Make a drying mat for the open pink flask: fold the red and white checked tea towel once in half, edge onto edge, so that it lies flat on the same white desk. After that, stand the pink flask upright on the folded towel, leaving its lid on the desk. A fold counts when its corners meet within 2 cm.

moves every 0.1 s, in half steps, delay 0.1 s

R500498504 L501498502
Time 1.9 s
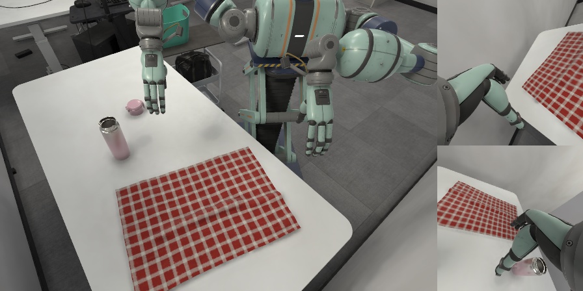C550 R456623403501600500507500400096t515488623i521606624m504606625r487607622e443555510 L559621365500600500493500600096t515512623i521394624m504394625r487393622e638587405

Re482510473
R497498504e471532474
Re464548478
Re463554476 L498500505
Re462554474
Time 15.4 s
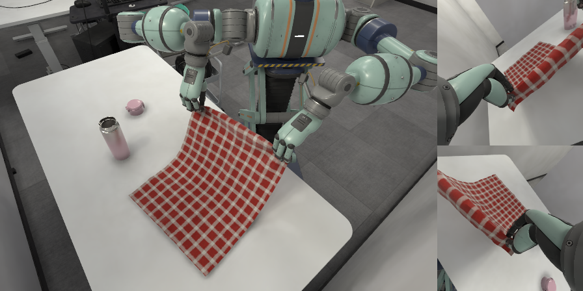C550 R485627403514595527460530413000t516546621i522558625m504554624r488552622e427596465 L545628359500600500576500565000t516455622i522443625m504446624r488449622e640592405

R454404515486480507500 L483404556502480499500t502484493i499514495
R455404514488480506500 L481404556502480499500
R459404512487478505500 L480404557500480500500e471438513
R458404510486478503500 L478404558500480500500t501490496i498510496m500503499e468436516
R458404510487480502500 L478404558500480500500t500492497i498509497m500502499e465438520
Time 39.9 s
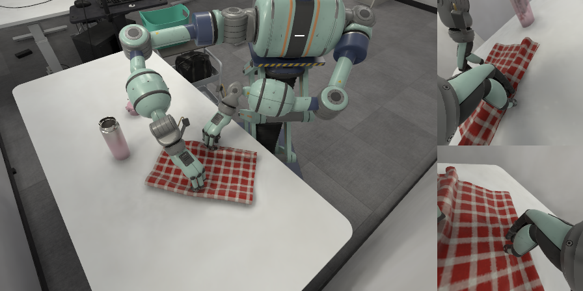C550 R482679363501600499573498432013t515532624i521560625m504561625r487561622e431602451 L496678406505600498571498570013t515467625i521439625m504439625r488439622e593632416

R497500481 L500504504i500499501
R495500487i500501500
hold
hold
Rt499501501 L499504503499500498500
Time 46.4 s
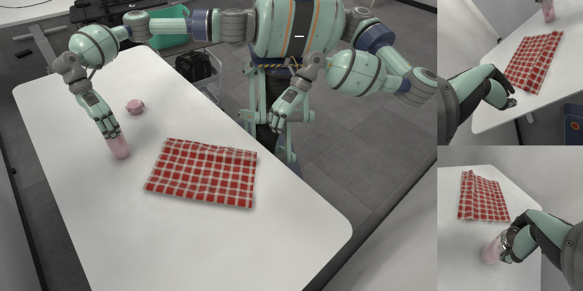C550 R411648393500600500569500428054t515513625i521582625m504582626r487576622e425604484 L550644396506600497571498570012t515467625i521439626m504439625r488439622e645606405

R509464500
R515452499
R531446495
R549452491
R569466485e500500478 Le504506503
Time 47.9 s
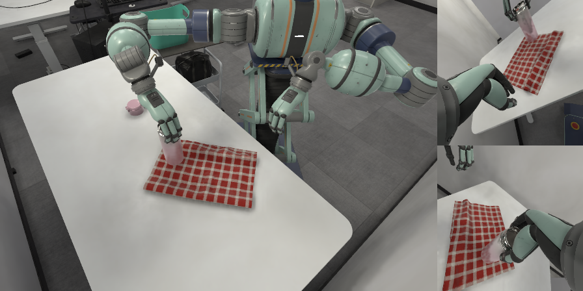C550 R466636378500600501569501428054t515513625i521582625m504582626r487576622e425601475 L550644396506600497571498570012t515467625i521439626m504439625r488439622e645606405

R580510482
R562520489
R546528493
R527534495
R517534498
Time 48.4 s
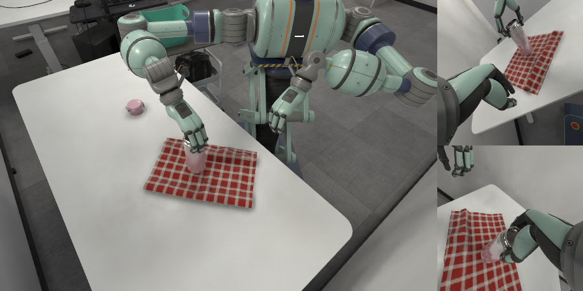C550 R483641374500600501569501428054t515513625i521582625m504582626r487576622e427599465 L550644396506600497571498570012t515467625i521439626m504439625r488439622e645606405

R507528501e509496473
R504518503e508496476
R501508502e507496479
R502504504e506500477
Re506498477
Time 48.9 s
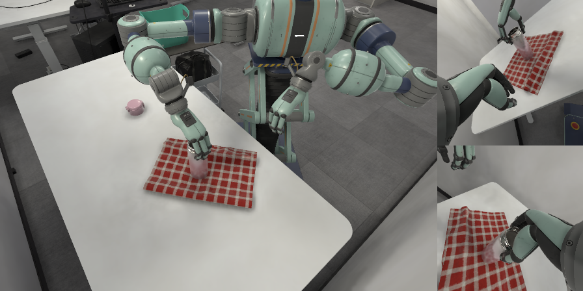C550 R485648374500600500569500428054t515513625i521582625m504582626r487576622e427599464 L550644396506600497571498570012t515467625i521439626m504439625r488439622e645606405

R499498503
hold
hold
R500500504t501525495i499485498m501489497
Rt500509499i500495499m500496499
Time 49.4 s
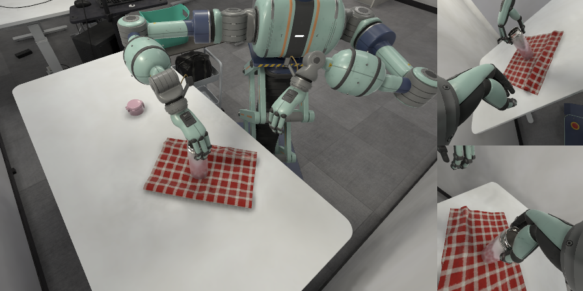C550 R485648374500600500569500428054t515513625i521582625m504582626r487576622e427599464 L550644396506600497571498570012t515467625i521439626m504439625r488439622e645606405

Rt500499500i500501500m500501500
Rr500501500
Ri500501500m500501500r500502500
Rt500501500i500501500m500501500
Rt500498500i500503500m500503500r500504500
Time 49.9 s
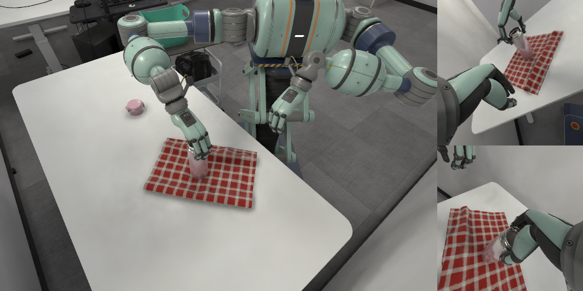C550 R485648374500600500569500428059t515510624i521584625m504584626r487577622e427599464 L550644396506600497571498570012t515467625i521439626m504439625r488439622e645606405

Rt500493500i500506500m500506500r500509500
Rt500489500i500509500m500509500r500514500
Rt500490500i500510500m500510500r500514500
Rt500492500i500509500m500508500r500512500
Rt500496500i500504500
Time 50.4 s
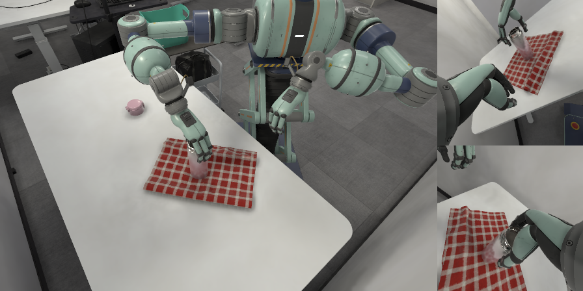C550 R485648374500600500569500428080t515499625i521595625m504594626r487592622e427599464 L550644396506600497571498570012t515467625i521439626m504439625r488439622e645606405

Rt500499500m500501500
Ri499498500
hold
hold
hold
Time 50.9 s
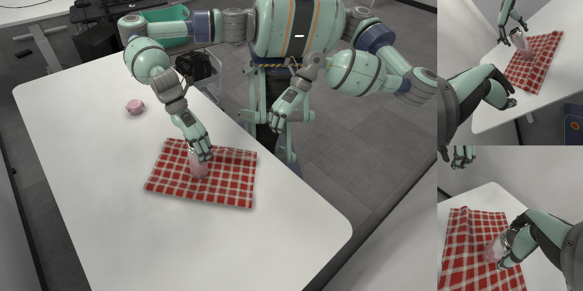C550 R485648374500600500569500428084t515497625i521596625m504597626r487597622e427599464 L550644396506600497571498570012t515467625i521439626m504439625r488439622e645606405

hold
hold
hold
hold
R501496502
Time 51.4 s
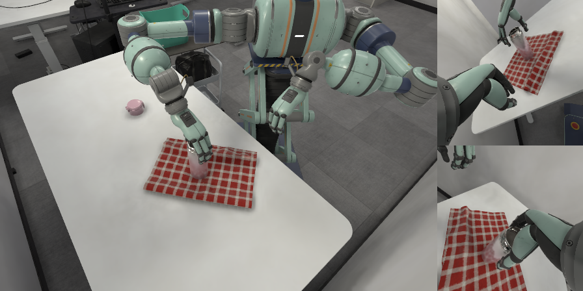C550 R485648374500600500569500428084t515497625i521596625m504597626r487597622e427599464 L550644396506600497571498570012t515467625i521439626m504439625r488439622e645606405

R501490502
R499474503
R499456503
R499438503
R497428504
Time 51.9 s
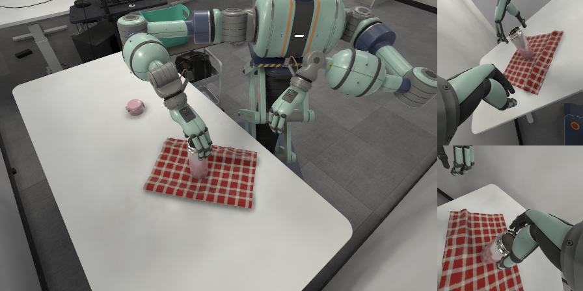C550 R484642374500600500569500428084t515497625i521596625m504597626r487597622e427599464 L550644396506600497571498570012t515467625i521439626m504439625r488439622e645606405

R483428506
R462432510
R440440515
R427448519
R437462516
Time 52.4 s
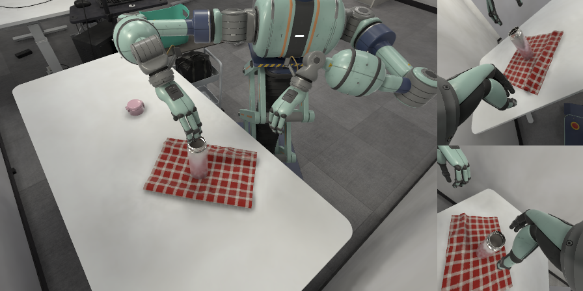C550 R475625375500600500569500428084t515497625i521596625m504597626r487597622e427597466 L550644396506600497571498570012t515467625i521439626m504439625r488439622e645606405

R456476511
R479488506
hold
hold
hold
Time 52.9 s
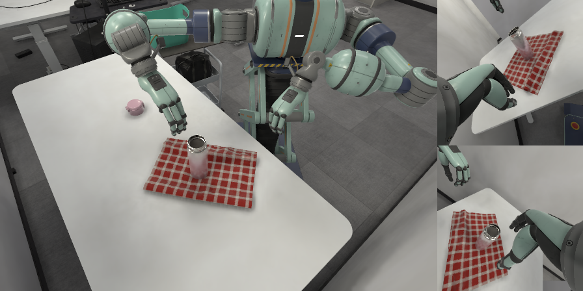C550 R468620377500600500569500428084t515497625i521596625m504597626r487597622e426598469 L550644396506600497571498570012t515467625i521439626m504439625r488439622e645606405

Lt500503500i500497500m500497500r500497500
Lt500506500i500494500m500494500r500494500
Lt500510500i500491500m500491500r500491500
Lt500511500i500489500m500489500r500490500
Lt500509500r500492500
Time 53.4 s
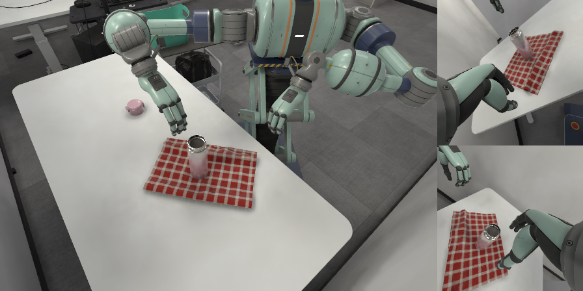C550 R468620377500600500569500428084t515497625i521596625m504597626r487597622e426598469 L550644396506600497571498570026t515474625i521432626m504432625r487432622e645606405

hold
hold
hold
hold
hold
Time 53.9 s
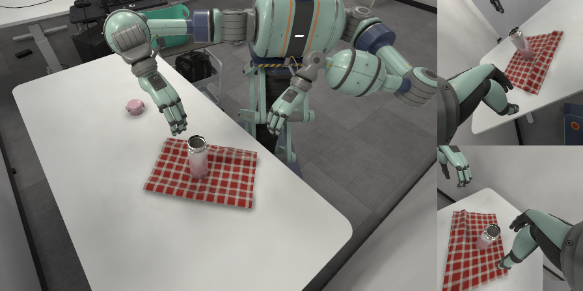C550 R468620377500600500569500428084t515497625i521596625m504597626r487597622e426598469 L550644396506600497571498570040t514481625i521426626m504426625r487425622e645606405

hold
hold
hold
hold
hold
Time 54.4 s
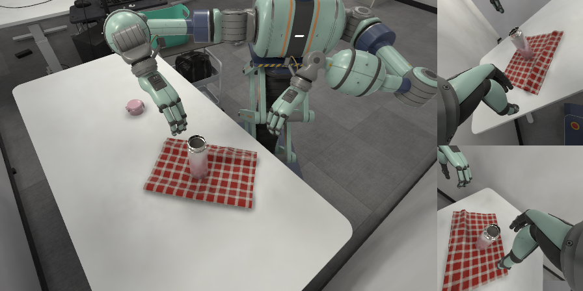C550 R468620377500600500569500428084t515497625i521596625m504597626r487597622e426598469 L550644396506600497571498570040t514481625i521426626m504426625r487425622e645606405

hold
hold
hold
hold
hold
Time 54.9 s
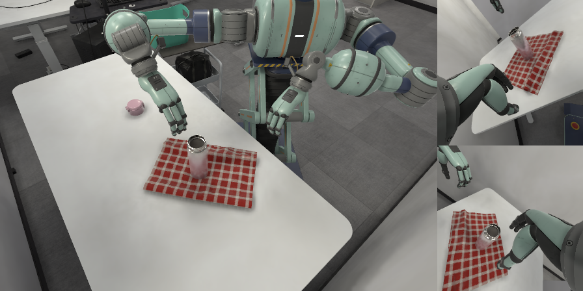C550 R468620377500600500569500428084t515497625i521596625m504597626r487597622e426598469 L550644396506600497571498570040t514481625i521426626m504426625r487425622e645606405

hold
hold
hold
hold
hold
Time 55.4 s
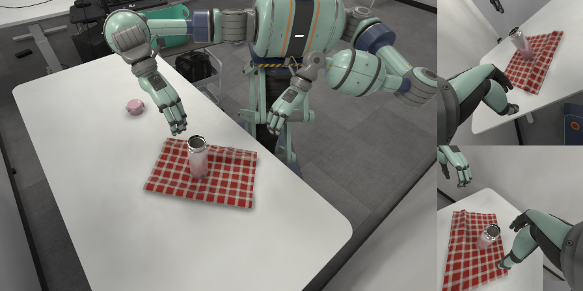C550 R468620377500600500569500428084t515497625i521596625m504597626r487597622e426598469 L550644396506600497571498570040t514481625i521426626m504426625r487425622e645606405

hold
hold
hold
hold
hold
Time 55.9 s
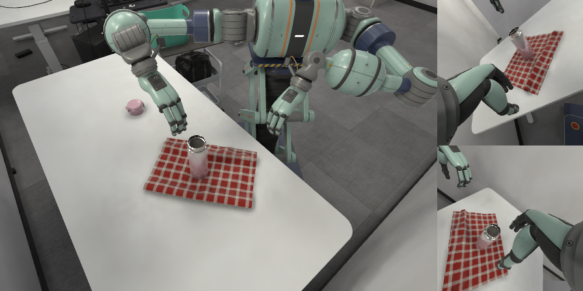C550 R468620377500600500569500428084t515497625i521596625m504597626r487597622e426598469 L550644396506600497571498570040t514481625i521426626m504426625r487425622e645606405

done
